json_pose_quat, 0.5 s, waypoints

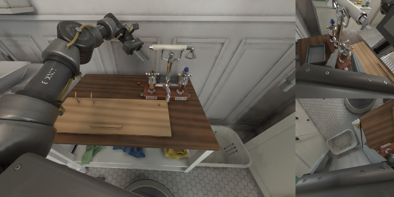R 473 -360 272, 0 0 -100, 0 100 0, 110. L 661 191 217, -32 -78 -53, -93 38 1, 40. Base. Head 16 44. Camera 129 22 458, 69 20 -70, 28 -96 0
{"right": {"position": [0.473, -0.360, 0.272], "rotation": [0.002, 0.000, 1.000, 0.001], "gripper": 0.110}, "left": {"position": [0.661, 0.191, 0.217], "rotation": [0.403, 0.490, -0.725, 0.269], "gripper": 0.040}, "base": [0.000, 0.000, 0.000], "head": [0.279, 0.771]}

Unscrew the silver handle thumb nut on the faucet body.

{"left": {"position": [0.627, 0.139, 0.210], "rotation": [0.430, 0.403, -0.778, 0.218]}}
